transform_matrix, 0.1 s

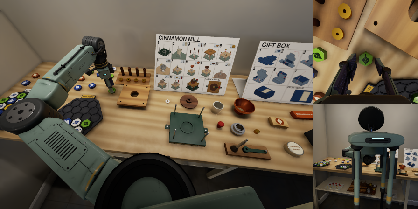R 797 164 37, 0 0 -100, -98 -21 0, 50. Base. Head -10 52. Camera 230 -13 540, 61 -11 -79, -17 -98 0
matrix: 0.207 -0.978 0.003 0.797 -0.978 -0.207 0.004 0.164 -0.003 -0.003 -1.000 0.037; gripper: 0.050
base: 0.000 0.000 0.000
head: -0.174 0.905

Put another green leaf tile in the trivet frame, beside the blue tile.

matrix: 0.202 -0.979 0.004 0.797 -0.979 -0.202 0.004 0.164 -0.003 -0.004 -1.000 0.027
